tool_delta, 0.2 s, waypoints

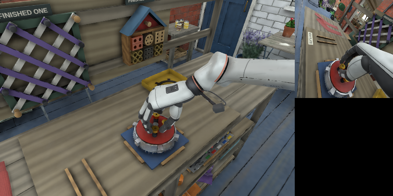R 46 489 438, -16 99 0, -99 -16 2, 23, tips 22 44 176, 34 88 178, 9 89 178, -14 57 94, -30 55 85. Base. Camera 614, 2 63 78, 100 -3 0

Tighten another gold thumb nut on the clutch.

R500500501500499503493t500503500i500498500m500495500r500500499l499501499 B500500500
